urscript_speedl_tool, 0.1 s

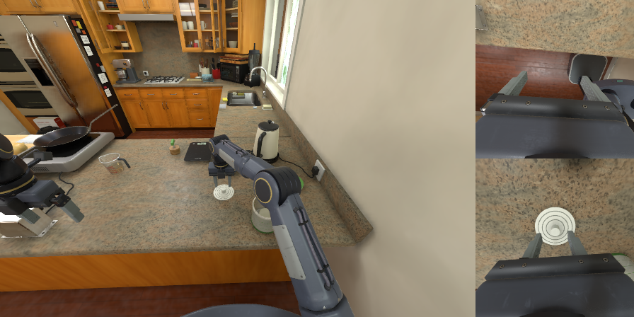R -71 556 534, 0 100 0, 100 0 3, 52. L -494 387 247, 0 100 0, 100 0 3, 110. Base. Head -2 37. Camera 1529, 0 60 80, 100 0 0

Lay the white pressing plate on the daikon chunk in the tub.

speedl(in_tool([0.000, 0.007, 0.081, 0.00, 0.00, 0.00]), a=5) # right
rq_move(135) # right
speedl(in_tool([0.000, 0.000, 0.000, 0.00, 0.00, 0.00]), a=5) # left
rq_move(0) # left
set_base([0.000, 0.000, 0.00])
set_head([0.00, 0.00])
